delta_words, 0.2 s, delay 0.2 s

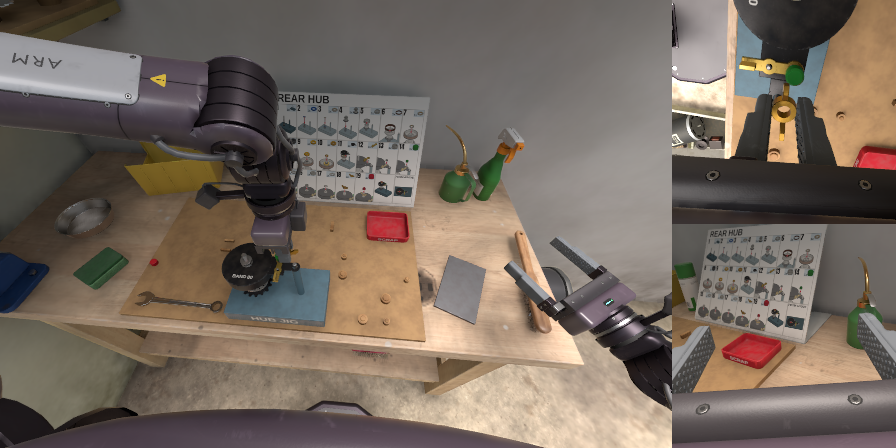R 358 409 258, -44 0 90, 90 0 44, 110. L -92 407 270, 0 100 0, 2 0 100, 18. Base. Camera 623, 0 78 63, 100 0 0

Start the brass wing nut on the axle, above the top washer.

R right 0 L left 53 up 5 away 10 ccw 24 close 8 B500500500
